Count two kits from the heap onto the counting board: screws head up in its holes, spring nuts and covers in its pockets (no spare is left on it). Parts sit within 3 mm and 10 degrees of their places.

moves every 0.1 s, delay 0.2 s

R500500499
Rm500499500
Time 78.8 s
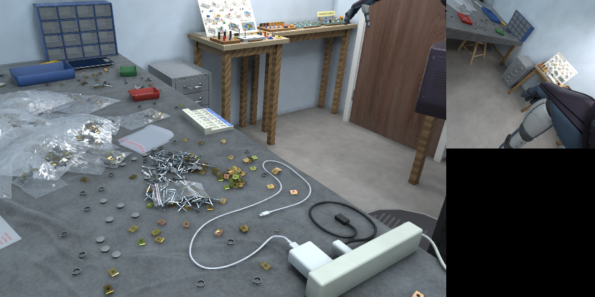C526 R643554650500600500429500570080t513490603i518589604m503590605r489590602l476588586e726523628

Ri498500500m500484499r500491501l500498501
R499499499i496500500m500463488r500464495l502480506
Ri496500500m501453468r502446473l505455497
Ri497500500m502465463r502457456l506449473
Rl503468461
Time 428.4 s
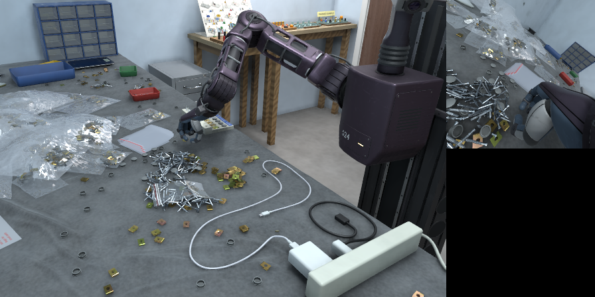C526 R476615492494600493422500562003t514528590i515551592m506537562r492534555l482533550e521542537

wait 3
R501499500
hold
hold
R497501495501496500500
R493503490501493500500
R493510490501492500500
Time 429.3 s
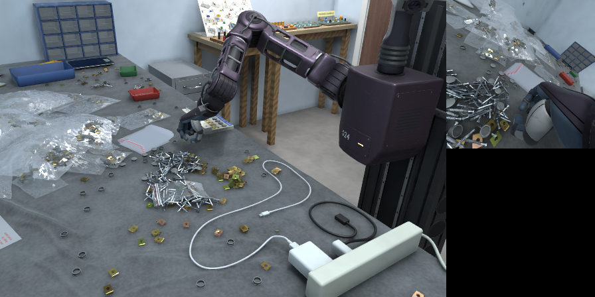C526 R475615491495600493420500560003t514528590i515551592m506537562r492534555l482533550e521542537

R495516493500494500500
R498517497500496500500
R499513498
R501509499
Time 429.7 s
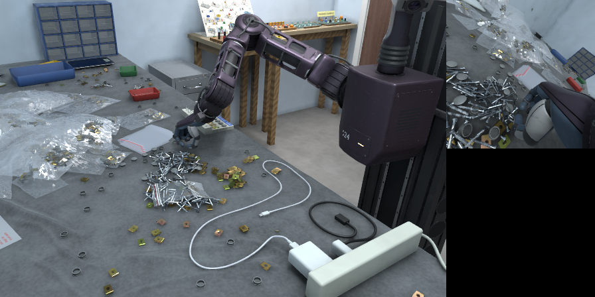C526 R473620489495600493416500554003t514528590i515551592m506537562r492534555l482533550e519545535

R501507499
hold
hold
hold
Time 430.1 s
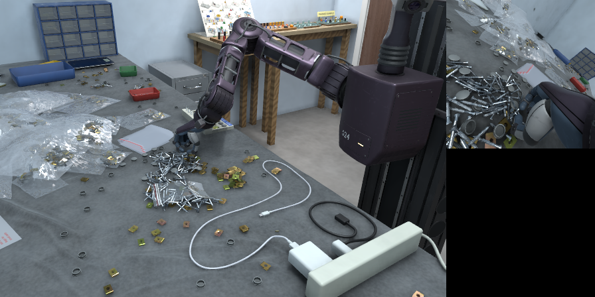C526 R473623489495600493416500554003t514528590i515551592m506537562r492534555l482533550e518547535

hold
hold
Rt500504500i500495500
hold
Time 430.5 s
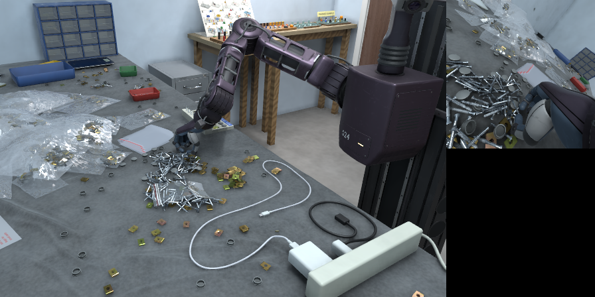C526 R473623489495600493416500554003t514528590i515551592m506537562r492534555l482533550e518547535

Rt500504500i501495500
Rt500503500i501495499
Rt500503500
Rt500500499i500499499
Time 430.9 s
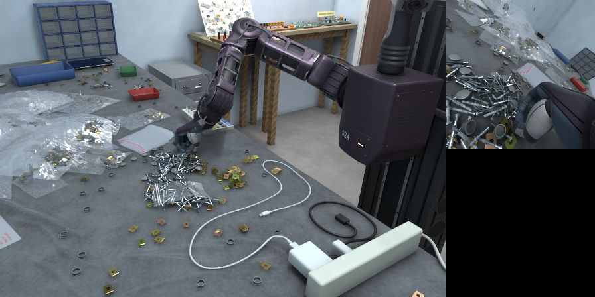C526 R473623489495600493416500554000t514532590i516545592m506537562r492534555l482533550e518547535

Rt501502498i500497498m500500499r500500499l500500499
Rt501504497i501496497m500500497r500500497l500500498
Rt501505497i501494497
Rt501505498m500500497l501500498
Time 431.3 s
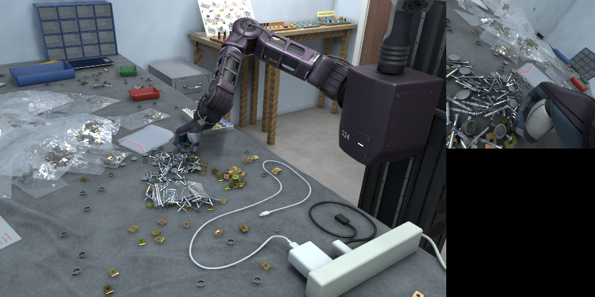C526 R473623489495600493416500554000t515534589i516543590m506537560r492534554l482533548e518547535

Rm500500497r500500498l501500498
Rr500500498
Rt501506498i501495498m500500497r500500498l500500498
R501499500t501505498r500500498l500500498
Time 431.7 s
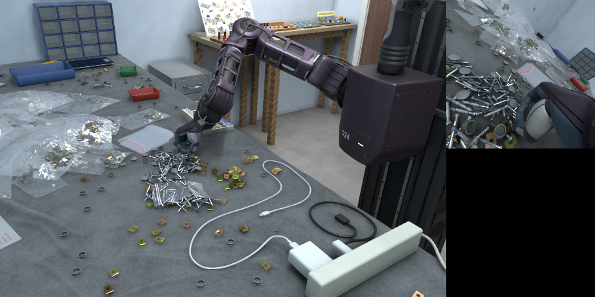C526 R473623489495600493416500554000t515534589i516542590m506537557r492534551l483533546e518547535

R501497501t500501500i500499500m500500498r500500498
R502494502t500502499r500501498l500501499
R503488503t500502499m500500501r500501500l500501500
R505483505t500502499l500501501e508490507
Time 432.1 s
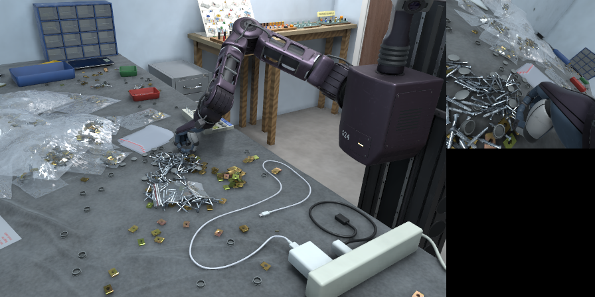C526 R473622490495600493416500554000t515533590i516543591m506537555r492534549l482533544e518546536

R506479506m499500502e510488509
R506477507r500500501l500500501e511488511
R504483505m500500501
hold
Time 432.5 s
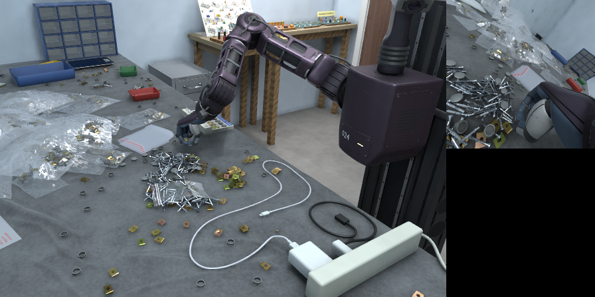C526 R475615492495600493416500554000t515534590i516543591m505537556r492535550l482534545e522542539

R501498500500500499500
hold
hold
hold
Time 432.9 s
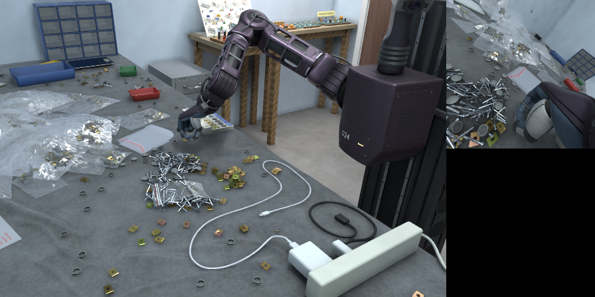C526 R475613493496600493416501554000t515534590i516543591m506537557r492535550l482534546e523542540

R498500499500492501500t500501499i500499499m500500501r500500501l500500501
R496500498500485501500t500498500i500503500m500500502r500500502
R494500499500480501500t500495500i499507500m500500505r500499504l501499502
R492499498500479500500t500494501i499508501r500499504l501499503e504515520
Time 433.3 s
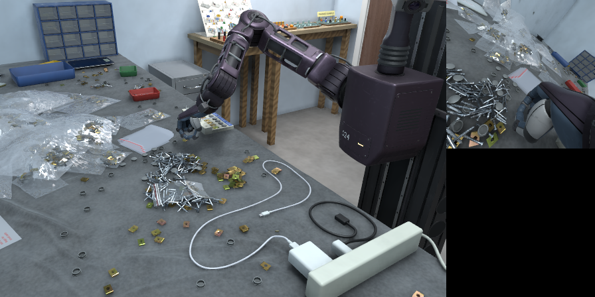C526 R474613492496600492410500543000t514532590i516545591m506537558r492535552l482534546e523542542

R490499498500479500500m500499503e503520521
R489499498500479500500m499500502e502522519
R488500498500479501500i500501500l500500501e502520516
R487500497500479501500e502519514
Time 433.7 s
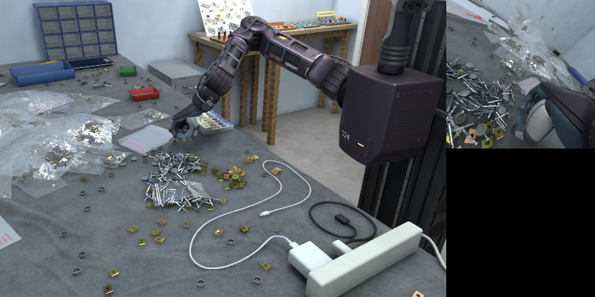C526 R471613492498600491402500520004t514527591i515551592m506536562r492534555l483533549e525549549

R485500497500479500500e500518509
R483500496500479500500e499516506
R481499496500479500500
R480499496500479500500
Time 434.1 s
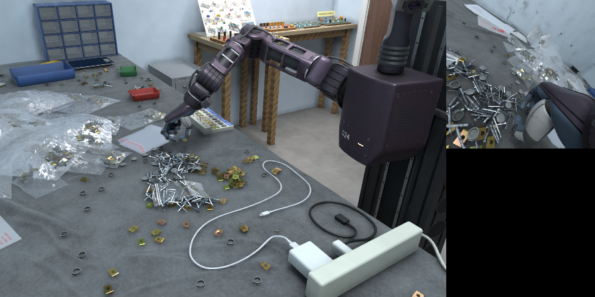C526 R465613491501600491400500492005t514527591i515552592m505537563r492534555l482533550e525555552

R480499496500479500500
R480500496500479500500
R481500496500479501500
R483500496500479501500
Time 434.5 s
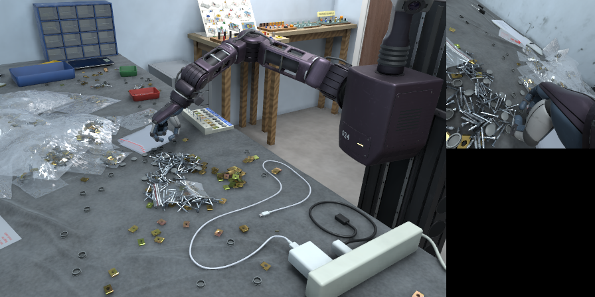C526 R456613490504600492407501463005t514527591i515552592m505537563r492534555l482533550e523558550

R485501496500479501500
R487501496500479500500
R488502497500478500500
R490502497500478500500
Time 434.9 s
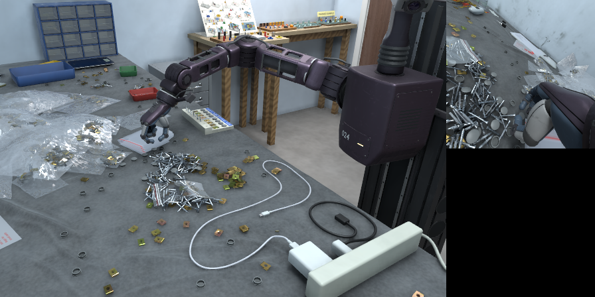C526 R450614488506600493421500439005t514527591i515552592m505537563r492534555l482533550e519562547

R492502497500478501500
R493503498500479501500
R494503498500479501500
R495504498500479500500
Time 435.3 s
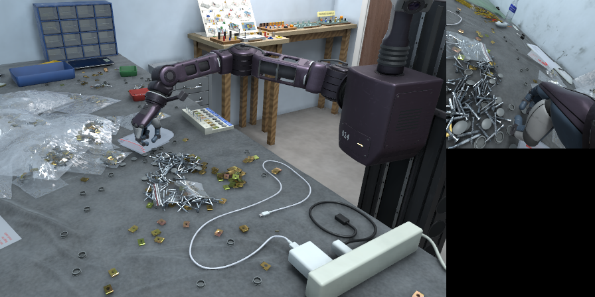C526 R447615488507600495441500419005t514527591i515552592m505537563r492534555l482533550e515567541

R497503498500479500500
R499504498500479500500
R500503498500479500500e489504464
R500503498500480500500
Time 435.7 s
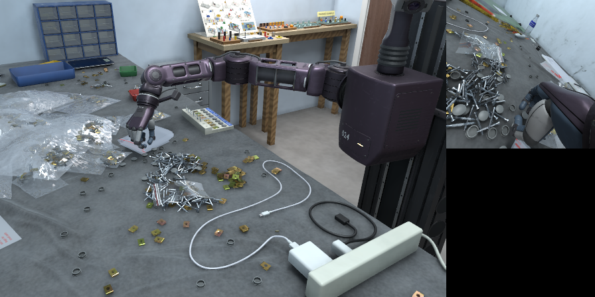C526 R445616487509600496462500408005t514527591i515552592m505537563r492534555l482533550e511572531

R500501499500486501500
hold
hold
R502499500
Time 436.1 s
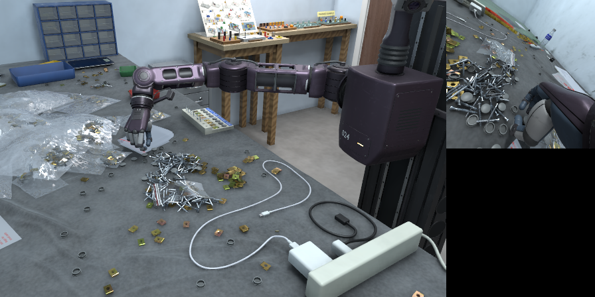C526 R445617487509600497480499402005t514527591i515552592m505537563r492534555l482533550e508573520

hold
hold
hold
R505501499501504500500
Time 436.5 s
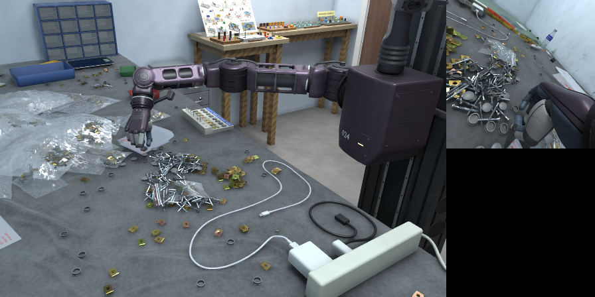C526 R445617487509600498480500402005t514527591i515552592m505537563r492534555l482533550e508573520

R509504499501508500500
R510509499500510501500
R508513499500509501500
R504513499
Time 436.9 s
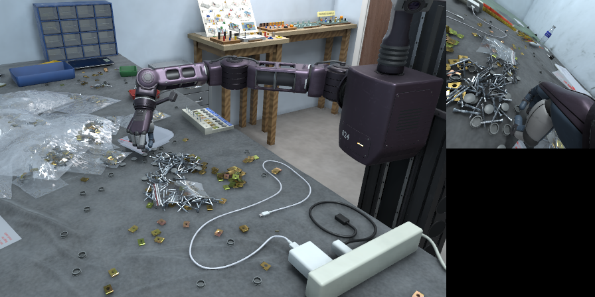C526 R447620487508600498471500404005t514527591i515552592m505537563r492534555l482533550e510572530

R502511499500502500500
R501508500
R501506500
R498503501
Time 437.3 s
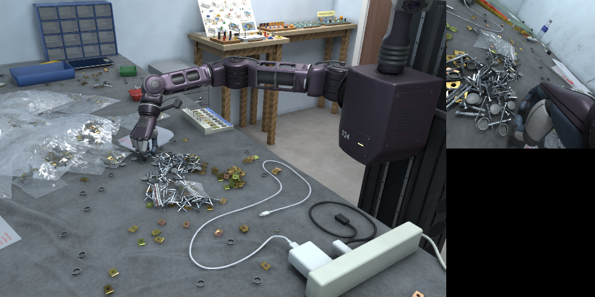C526 R448624487508600497468500405005t514527591i515552592m505537563r492534555l482533550e511574533

R495502502
R497502501
R500503500
R503504499
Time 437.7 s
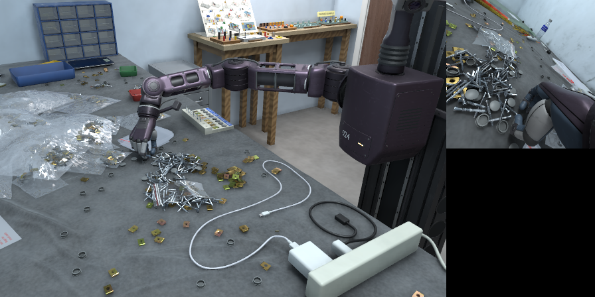C526 R447625487508600497468500405003t515528590i515552592m505537563r492534555l482533550e511575531

R504505498
hold
hold
Rt501498503
